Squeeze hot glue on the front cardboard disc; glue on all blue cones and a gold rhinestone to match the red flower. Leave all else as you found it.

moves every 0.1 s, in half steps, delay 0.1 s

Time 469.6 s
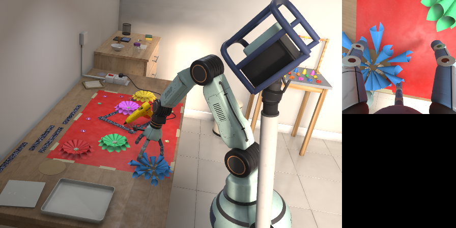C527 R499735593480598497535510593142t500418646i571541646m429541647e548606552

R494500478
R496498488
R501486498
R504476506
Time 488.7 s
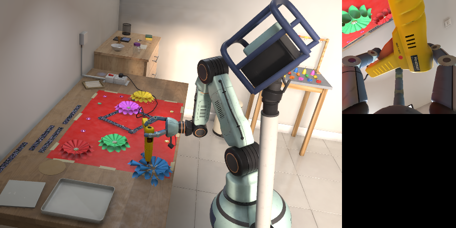C527 R497701596400507494497414449068t500450646i558531647m490505644e557613574

R501498507m522483482
R500498504t500531492
hold
hold
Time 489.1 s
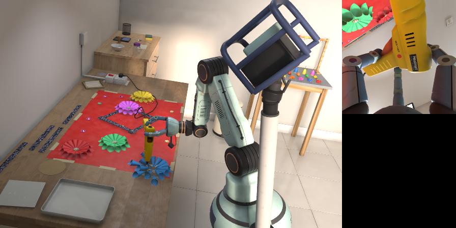C527 R498701598400507494497414449064t500453646i556530647m491502643e558613574

hold
R505500504t500522495i475482499m516490489
R511500511t500517498i482486501m511493494
R515500512t500514498i487489501m507495496
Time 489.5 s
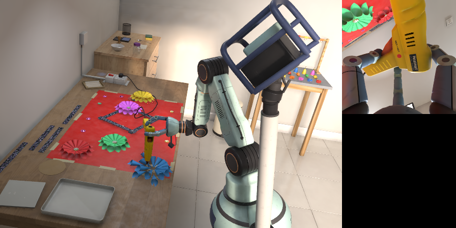C527 R498701599400507494497414449065t500452646i556530647m490502644e558613575

R513500511t500512499i490491502m504495498
R508500507t500513499i491493502m503494497
R505500504t500513499i492495502m502493497
Rt500512499m502493497
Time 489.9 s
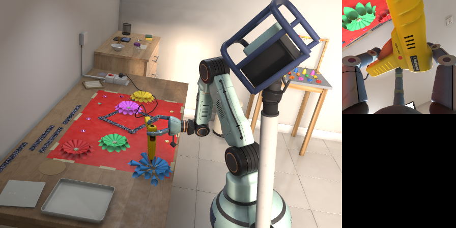C527 R500701601400507494497414449072t500448646i560531647m490506646e560614576

Ri492496501m502494497
Rt500511499i493496501
Rm501494498
R499498502t500516498i489493501m504491496
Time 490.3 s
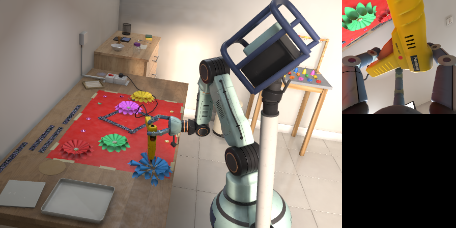C527 R501701601400507494497414449073t500447646i560532647m489507645e560614576

R500498504499502502500t500527495i475485501m515485488
R501496507500504504500t500536491i463478497m524480479
R501498509i463477497
R500498511499502502500
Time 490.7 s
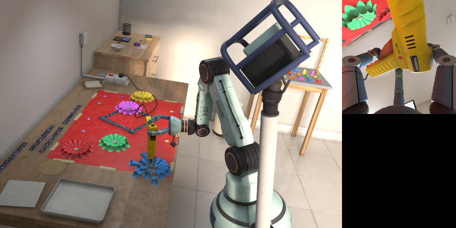C527 R501700602400505496497414449068t500450646i557531647m490505644e560614577

R501498507m522482481
Ri466478497m522484482
R501500503
R499500502
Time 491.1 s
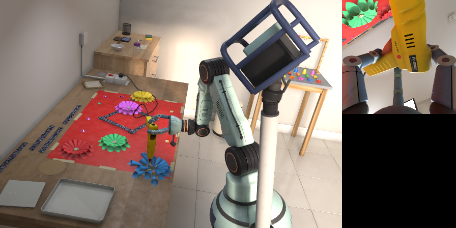C527 R501700603400505497498414449061t500453646i553528647m492502643e560615578

Ri474482498m519485483
hold
hold
Rm518484484
